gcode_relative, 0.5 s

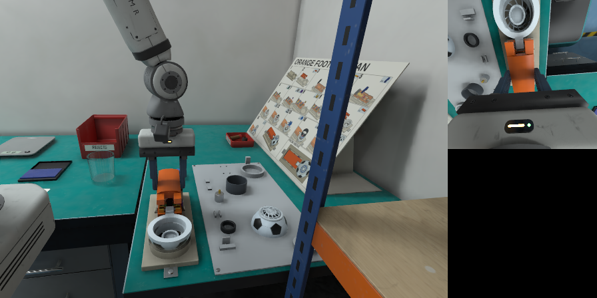R 167 -351 84, 0 0 -100, 0 100 0, 48. Base. Camera -334 -360 359, 91 -20 -36, -20 -98 5

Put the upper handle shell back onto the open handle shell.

G91 G1 X-0.1 Y-0.1 Z-6.5 A0.0 B0.0 C0.0 S38.4
